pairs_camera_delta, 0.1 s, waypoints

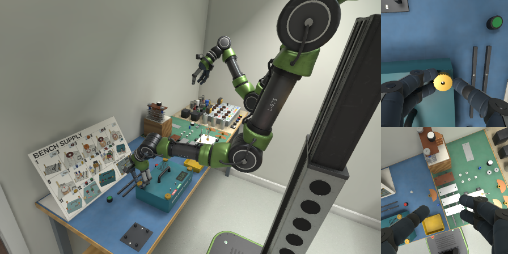R 39 -257 1186, -40 70 59, 64 -24 73, 42, tips 0 -30 145, 12 29 147, -12 29 146. L -223 243 923, -9 88 46, -82 -33 47, 21, tips 0 20 146, 12 -18 147, -12 -19 147. Base. Camera 1556, 9 -88 -46

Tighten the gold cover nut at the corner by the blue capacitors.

R: position x=+0 y=+0 z=+0 grip=-1 thumb thumb_x=+0 thumb_y=+0 thumb_z=+0 index index_x=+0 index_y=+0 index_z=+0 middle middle_x=+0 middle_y=+0 middle_z=+0 | L: position x=-1 y=+0 z=+0 grip=-19 thumb thumb_x=+0 thumb_y=-11 thumb_z=-3 index index_x=+0 index_y=+9 index_z=-3 middle middle_x=+0 middle_y=+8 middle_z=-2 | base forward=+0 left=+0 turn_left=+0.0
